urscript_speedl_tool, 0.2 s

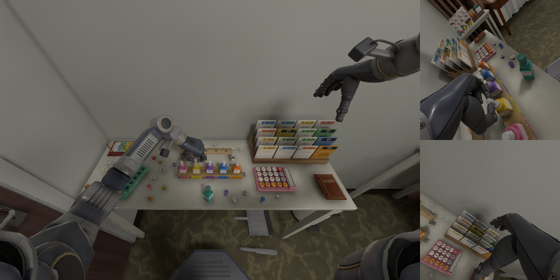R 342 259 371, 0 100 0, 0 0 100, 96, tips 15 -12 123, 21 106 124, 4 106 125, -13 107 122, -28 104 102. L -63 581 391, 0 100 0, -100 0 6, 2, tips 18 -34 106, 19 -57 109, 6 -44 65, -10 -41 58, -21 -41 53. Base. Head 0 48. Camera 694, 0 74 67, 100 0 0

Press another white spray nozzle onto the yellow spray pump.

speedl(in_tool([0.000, 0.000, 0.000, 0.00, 0.00, 0.00]), a=5) # right
rq_move(0) # right
set_thumb([0.000, 0.000, 0.000]) # right
set_index([0.000, 0.000, 0.000]) # right
set_middle([0.000, 0.000, 0.000]) # right
set_ring([0.000, 0.000, 0.000]) # right
set_little([0.000, 0.000, 0.000]) # right
speedl(in_tool([0.004, 0.000, 0.011, 0.16, 0.08, 0.01]), a=5) # left
rq_move(255) # left
set_thumb([0.000, 0.000, 0.000]) # left
set_index([0.000, 0.000, 0.000]) # left
set_middle([0.000, 0.000, 0.000]) # left
set_ring([0.000, 0.000, 0.000]) # left
set_little([0.000, 0.000, 0.000]) # left
set_base([0.000, 0.000, 0.00])
set_head([0.00, 0.00])
